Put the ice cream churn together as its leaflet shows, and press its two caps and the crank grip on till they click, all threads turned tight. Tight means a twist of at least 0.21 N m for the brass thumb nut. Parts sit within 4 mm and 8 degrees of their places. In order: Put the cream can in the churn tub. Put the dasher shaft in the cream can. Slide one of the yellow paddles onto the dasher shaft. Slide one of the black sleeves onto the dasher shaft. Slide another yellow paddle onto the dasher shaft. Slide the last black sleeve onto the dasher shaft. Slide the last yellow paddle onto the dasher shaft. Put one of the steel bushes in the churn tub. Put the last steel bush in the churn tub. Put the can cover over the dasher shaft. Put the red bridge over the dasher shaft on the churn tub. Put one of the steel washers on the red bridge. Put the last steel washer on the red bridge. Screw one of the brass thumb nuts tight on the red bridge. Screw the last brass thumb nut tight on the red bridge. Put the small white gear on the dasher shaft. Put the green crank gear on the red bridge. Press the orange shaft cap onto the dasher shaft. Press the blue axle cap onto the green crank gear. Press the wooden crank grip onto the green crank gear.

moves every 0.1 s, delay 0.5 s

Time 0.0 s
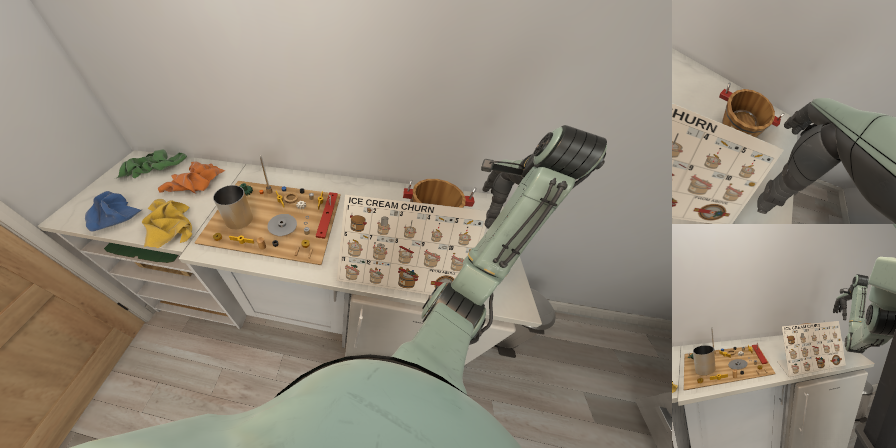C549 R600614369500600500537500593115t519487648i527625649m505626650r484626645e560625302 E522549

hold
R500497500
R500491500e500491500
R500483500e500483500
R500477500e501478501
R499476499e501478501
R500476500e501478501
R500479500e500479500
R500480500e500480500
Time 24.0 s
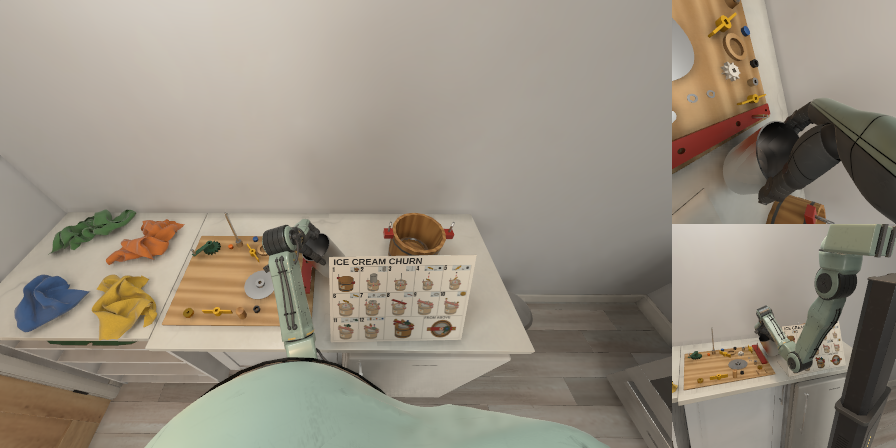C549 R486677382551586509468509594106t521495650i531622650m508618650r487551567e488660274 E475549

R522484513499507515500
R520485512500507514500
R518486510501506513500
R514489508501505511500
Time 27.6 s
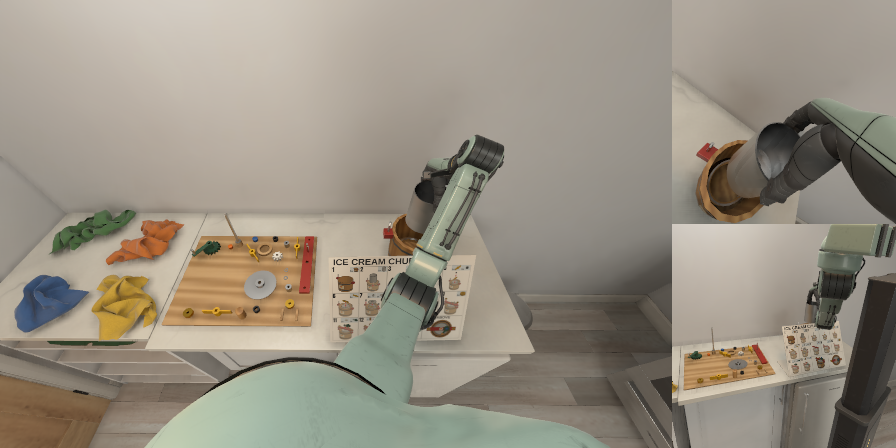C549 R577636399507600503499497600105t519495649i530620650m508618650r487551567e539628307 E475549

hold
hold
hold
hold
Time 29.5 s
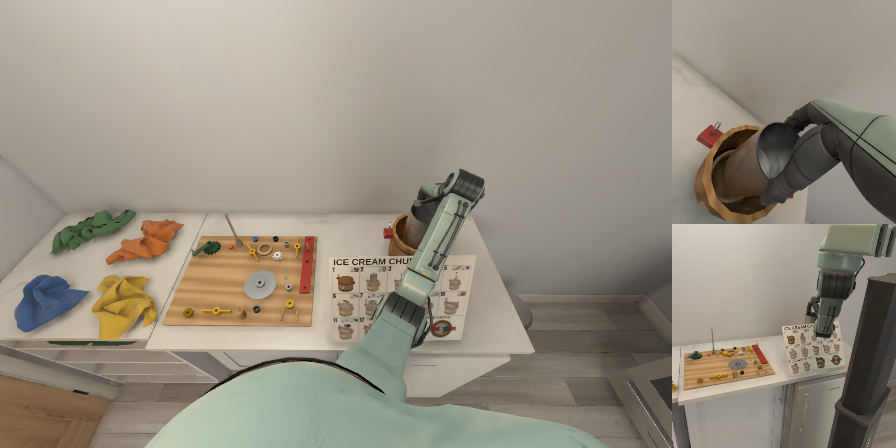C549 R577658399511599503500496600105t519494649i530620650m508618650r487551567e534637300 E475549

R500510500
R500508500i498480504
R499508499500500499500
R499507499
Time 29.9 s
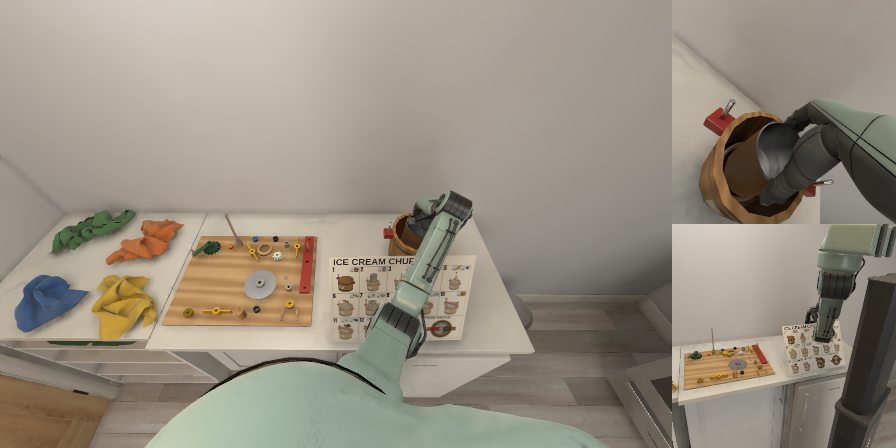C549 R577673398511599503500497600105t519494649i530620650m508618650r487551567e531641296 E475549

R500504499
hold
hold
R501500499t499518503i499489503m501489501
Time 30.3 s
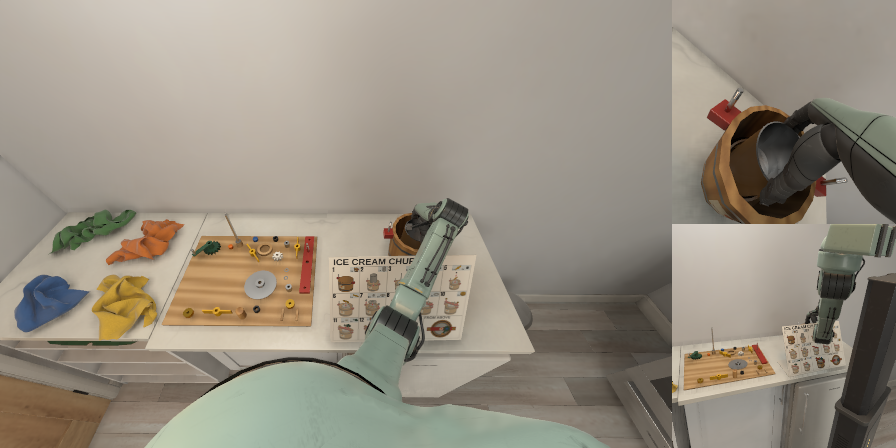C549 R577678399511599504500496600106t519495649i531622650m508618651r487551567e530642296 E475549

Rt499500500i500499500m500499500
Rt499500500i499500500m500501500
R501499499t500501500i499500500
R501490499i499501500m500501500
R500481499t500501500m500501500
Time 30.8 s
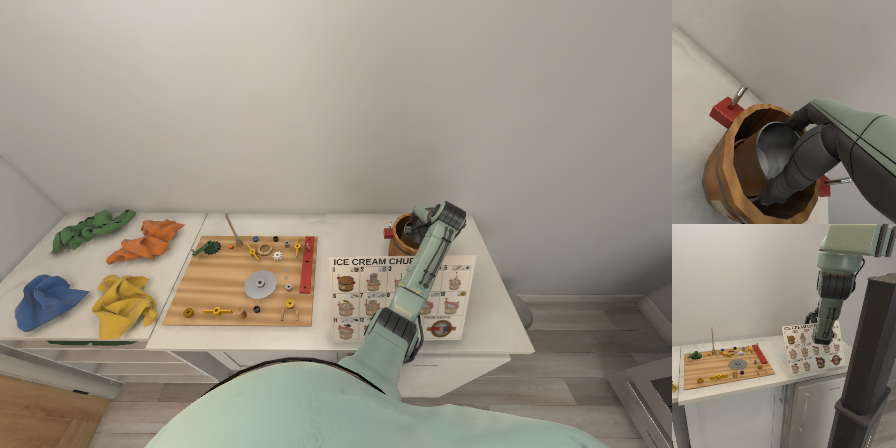C549 R577679399511599504500496600108t519493649i531623650m508618651r487551567e530642295 E475549

R500479500t500498500m500503500
R499484500t500496499m500505500r500499503
R499491500t500496499i500501500m500504499r500499506
Rm500503499r500499506
Rt501498500i500501500r500499507
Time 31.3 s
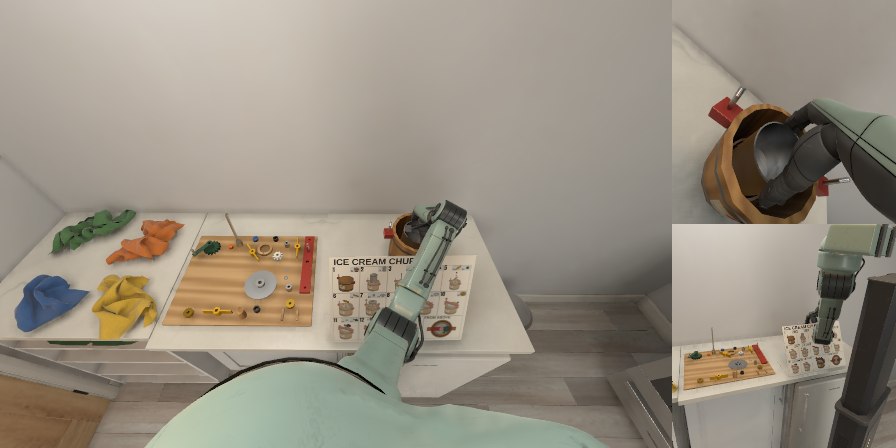C549 R577676399512599504500496600110t519493649i530623650m508620651r487551567e531642296 E475549

Rr500499506
Rr500499504
Ri499501500m500492500
Ri495500500m498469494
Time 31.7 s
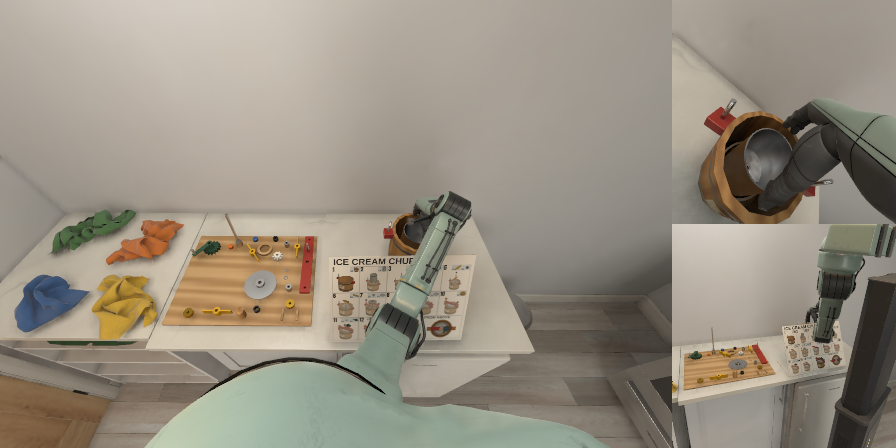C549 R577670399512599504500496600115t519489648i530624649m508624650r487550572e531641297 E475549

Ri492500500m498441471r500500501
Ri492500499m500441447
Ri495501499m502466455
hold
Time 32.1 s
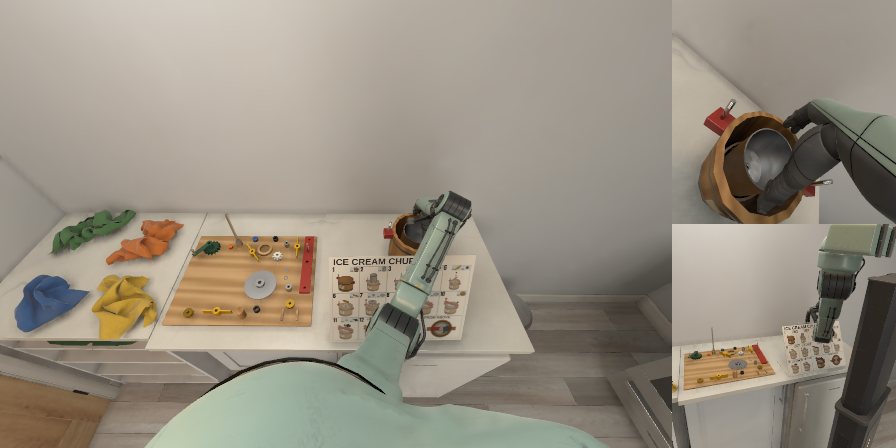C549 R577670399511599504500496600115t520487648i530625649m508625650r487549579e531641297 E475549

Ri499500500m501497492
Rm500499494
Rm500500495
R499496500t500506501i500492502
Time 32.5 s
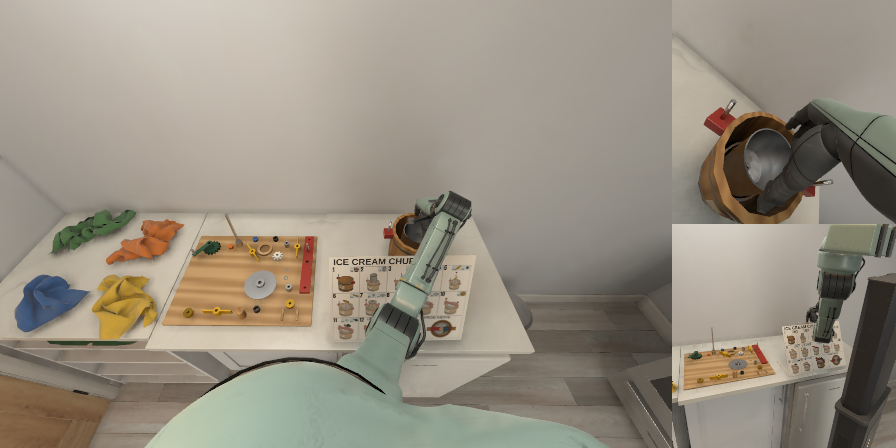C549 R577670399511599504500496600084t520488648i521625649m507557607r487549579e531641297 E475549

R497486500t500510501i500489502
R488480501t500511501i500488501
R469485502500500501500t499510500i499489500
R453493503t499510500i499490500
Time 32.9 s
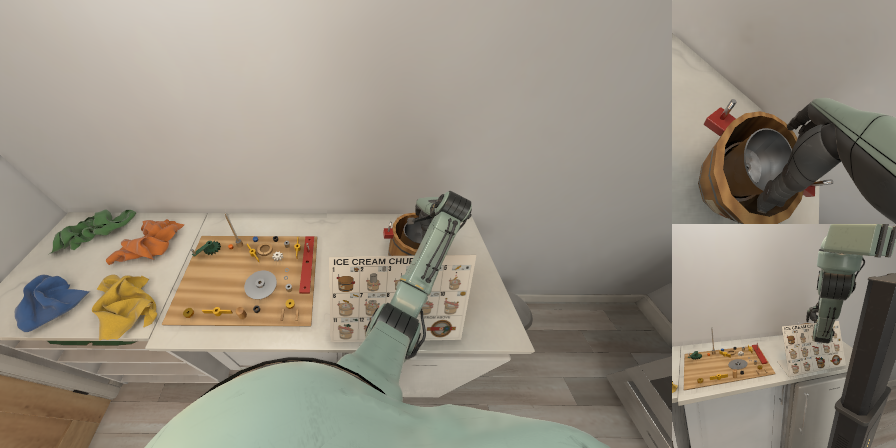C549 R577670399511599504500496600082t520487648i520625648m508552591r487549580e531641297 E475549

R446496503499499501500t500510500i500490500
R445497503t500511500i500490500
R445497504499500501500t500510500i500490500
R446497504499500502500t500509500i500490500
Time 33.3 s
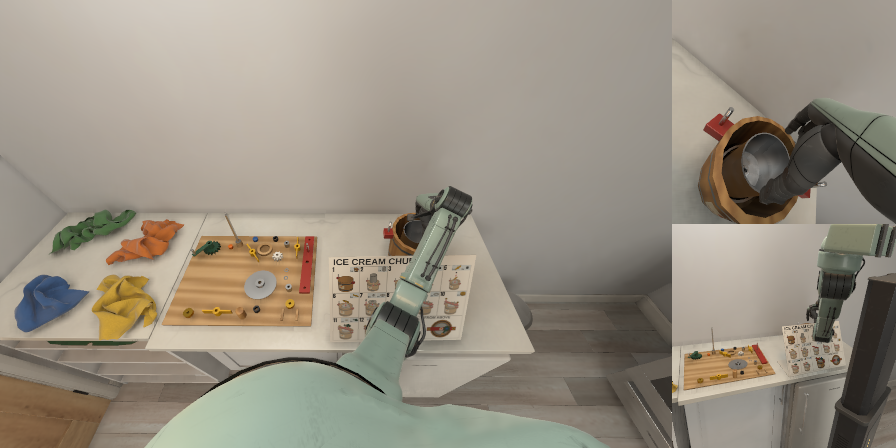C549 R573665399511599504500496600064t520499649i520611650m508553590r487549580e529641298 E475549

R447497504t500509500i500490500
R446497503t500509500i500489500
R445496503500500502500t500510500i500494500
R446497504499500502500t500510500i501494500
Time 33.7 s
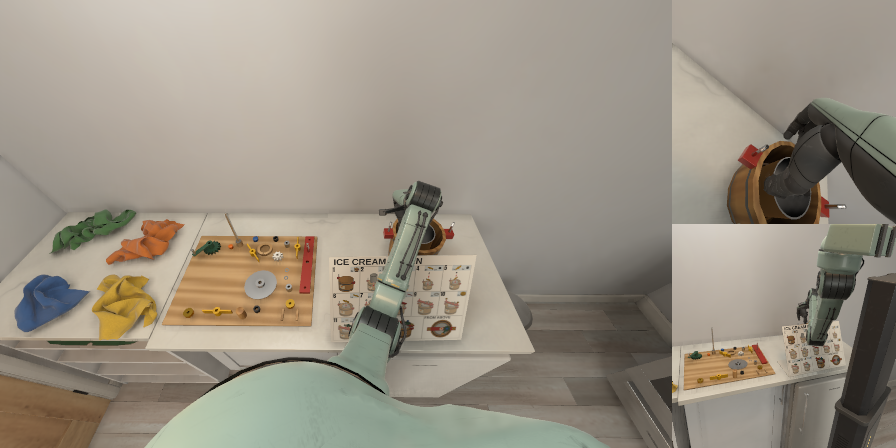C549 R550663400510599503500497600044t519512649i519598650m508553590r487549580e518646297 E475549

R447497504t501504499i501492499
R446497504500500501500t500500499i500498500
R446497503500500502500t500501500i500499500
R446497503t501507499i501493498
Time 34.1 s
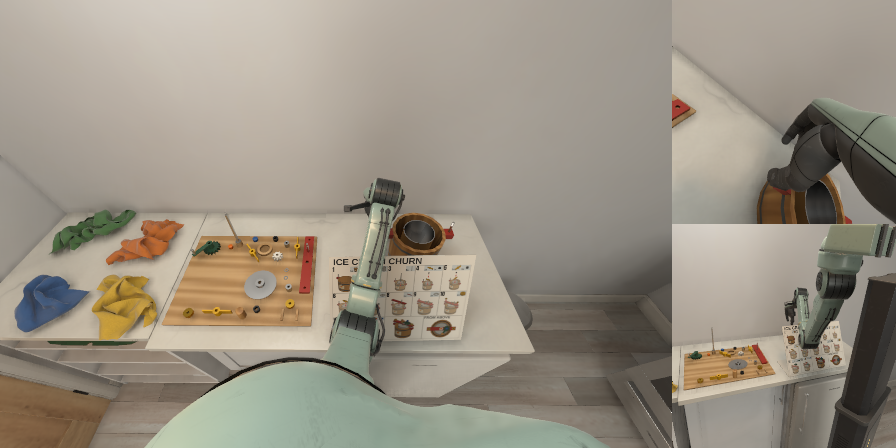C549 R526661402509600503500497600026t519524649i520585650m508552589r487549580e507648297 E475549

R446496503t500499501i500499500
R446497503499500501500t499500500
R446497504499500502500i499504501
R446496504t500502500
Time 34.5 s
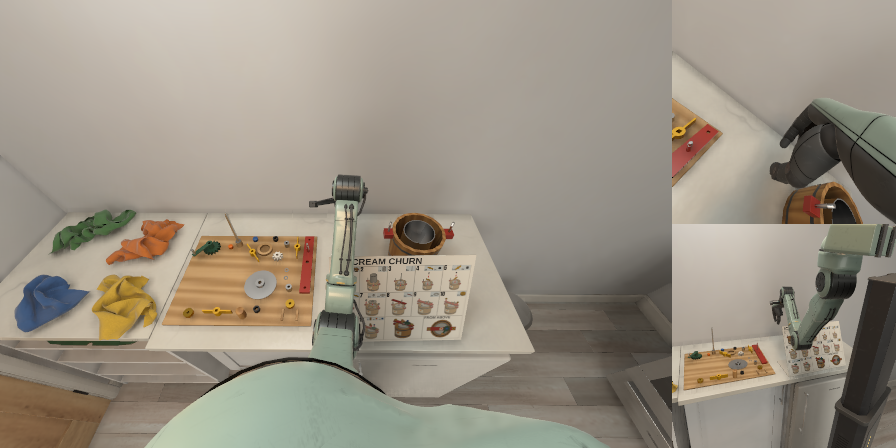C549 R502660403507600502500498600018t520529648i520580650m508552589r487549580e497648298 E475549

R446496504500499501500t500501500
R446496504500499501500
R446497503500500502500
R446497503
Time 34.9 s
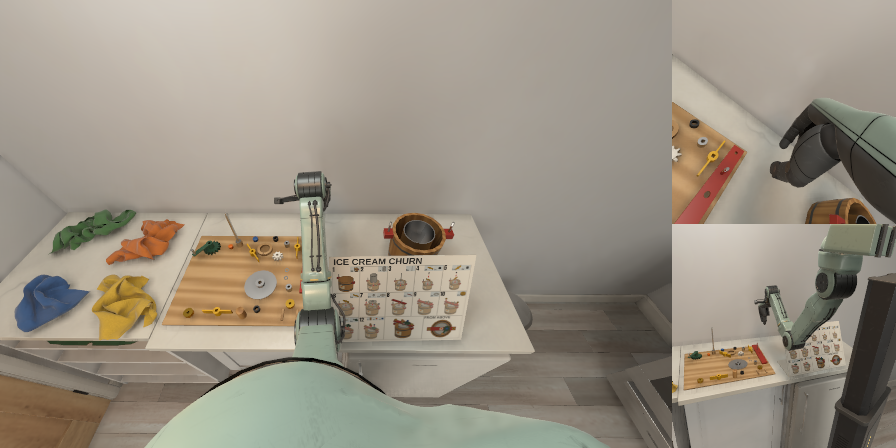C549 R478659405505600501501499600015t519531649i521579650m508552589r487549580e487645301 E475549

R447497503500500501500
R447496503
R446496503500500502500
R446496504
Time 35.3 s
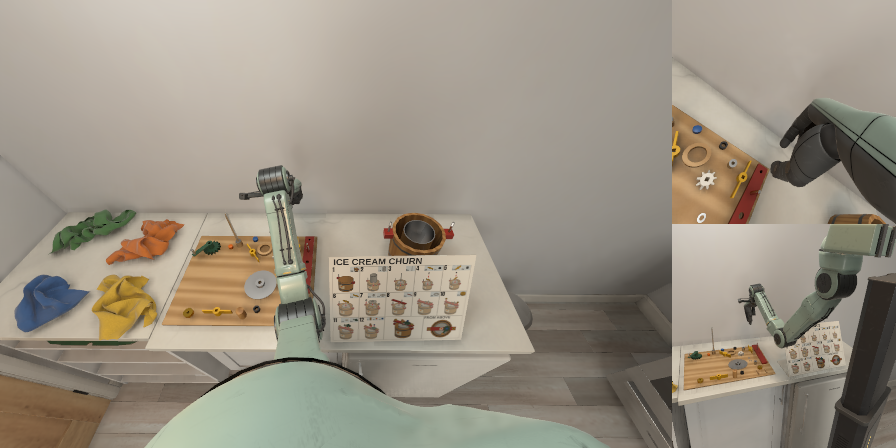C549 R454657406504600501500499600015t519533649i520580650m508553590r487549580e476641304 E475549

R446497504
R448498503500500501500
R456503502500500502500
R467508502
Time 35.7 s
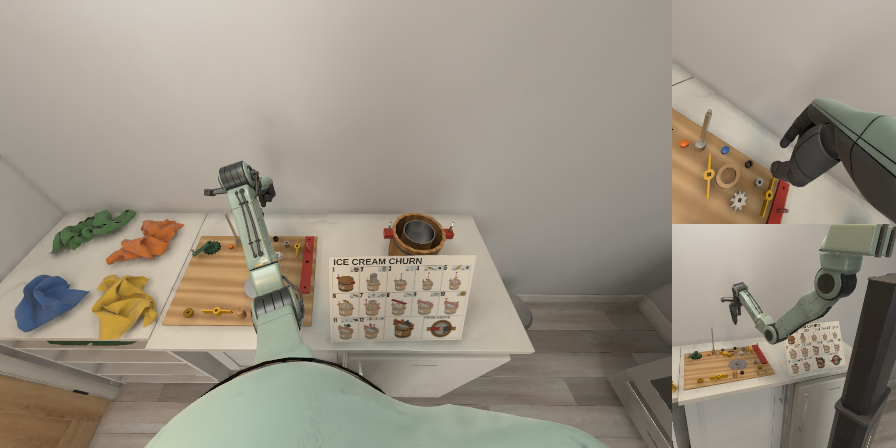C549 R430656408503600500500500600015t519533649i520580650m508553590r487549580e464634307 E475549

R484512501
R497512500
R502509500
hold
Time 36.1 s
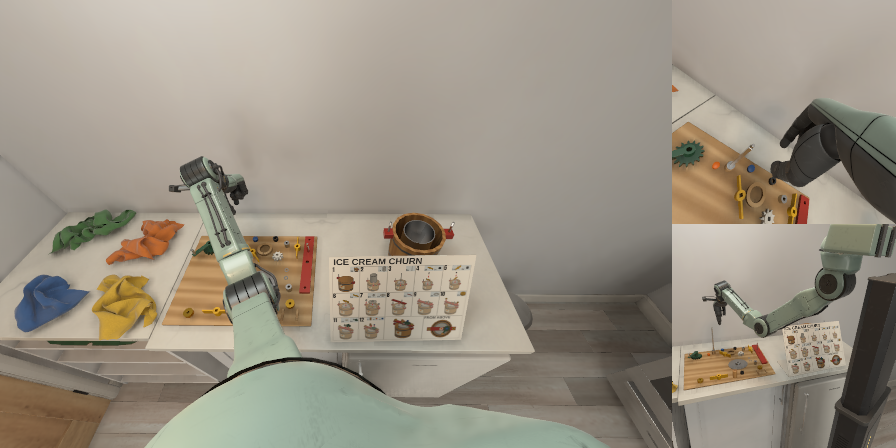C549 R407655409501600499501501600015t519533649i520580650m508553590r487549580e452625310 E475549

hold
hold
hold
hold
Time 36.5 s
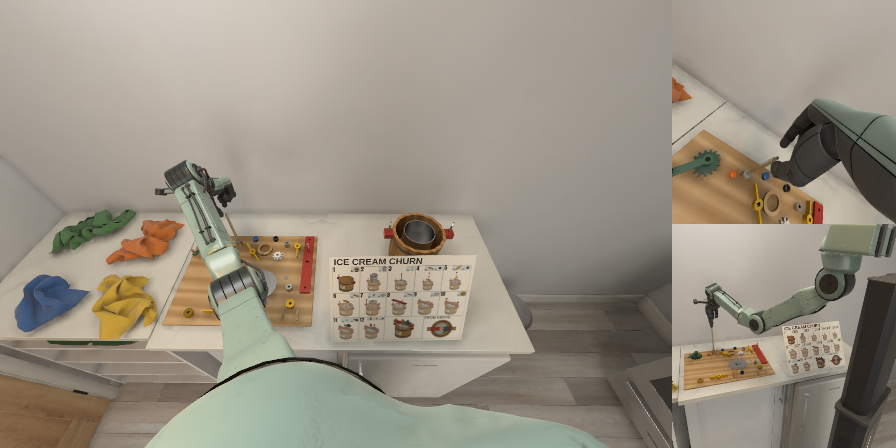C549 R400660409500600500500500600015t519533649i520580650m508553590r487549580e450624310 E475549

hold
hold
R501500501
hold
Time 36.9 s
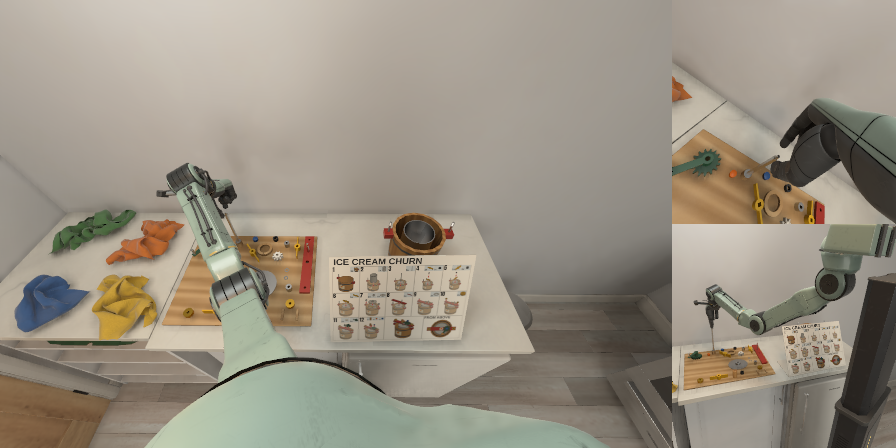C549 R400660410500600500500500600015t519533649i520580650m508553590r487549580e450624310 E475549

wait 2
R501505500500505500500
R501512500500510500500
R500517499500510500500
R500518499500508500500
R501516499
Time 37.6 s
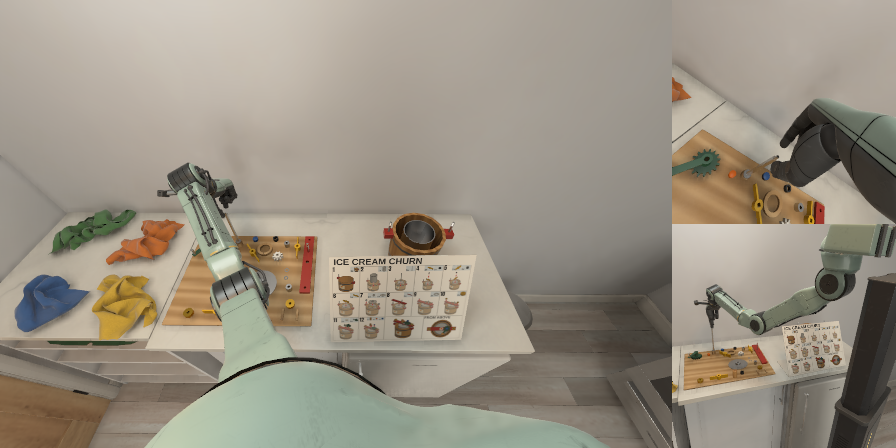C549 R401660410500600500500500600015t519533649i520580650m508553590r487549580e451624310 E475549

R501511500
R500506500
hold
hold
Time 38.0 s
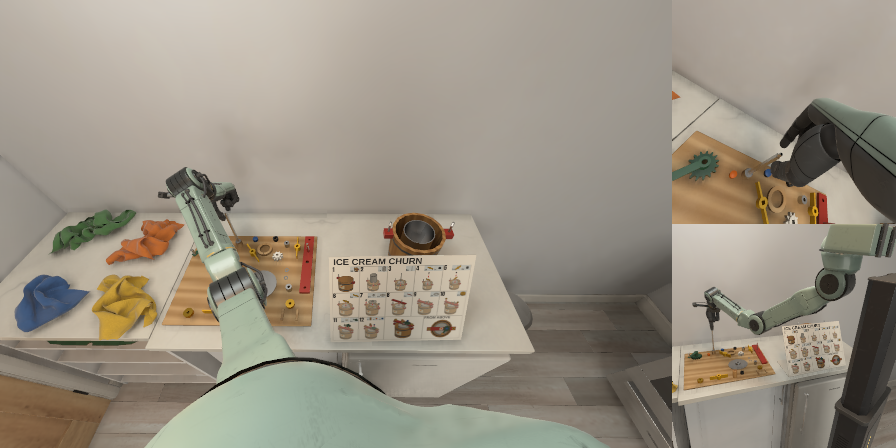C549 R401666410500600500513500599015t519533649i520580650m508553590r487549580e449624309 E475549

hold
R500500500t500503500i500496500
Rt500505500i500494500
R500500500500501500500
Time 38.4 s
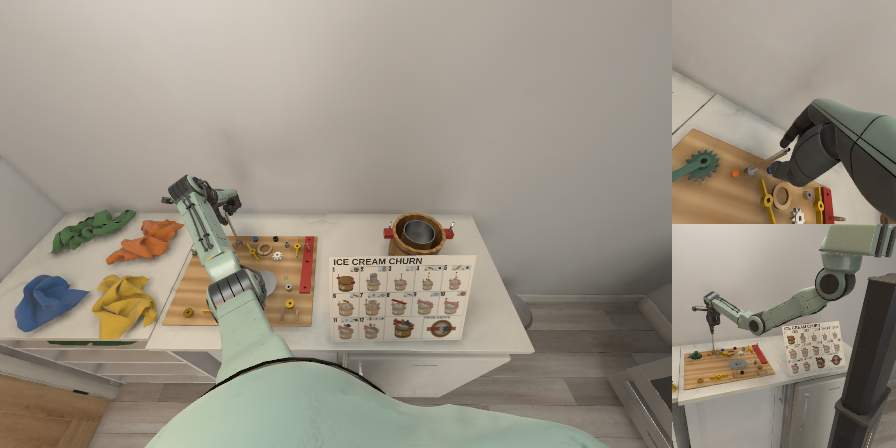C549 R401670410500600500515500599015t519533649i520580650m508553590r487549580e449624309 E475549

R500500500t500504500i501494500
Rt500504500i501494500
Rt500504500i501494500
Rt500504500i501494500
Rt500504500i501494500
